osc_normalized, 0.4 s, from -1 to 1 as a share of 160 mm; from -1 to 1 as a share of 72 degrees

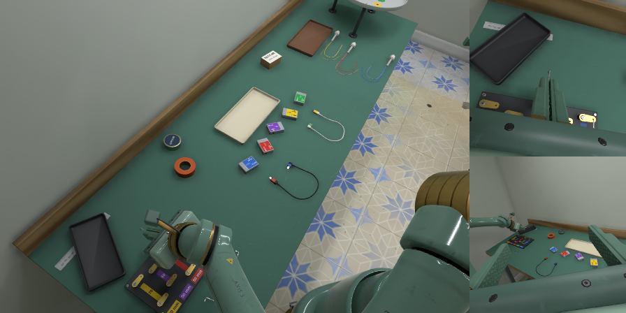R 387 -106 384, 22 97 -7, 98 -21 6, 110. L 293 652 79, 54 49 -69, 66 -75 -2, 1. Camera -29 621 778, 56 -24 -80, -28 -96 9

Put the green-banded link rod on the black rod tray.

[0.000, 0.000, 0.000, 0.000, 0.000, 0.000, -1.00, 0.077, 0.527, -0.074, 0.000, 0.000, 0.000, 1.00]
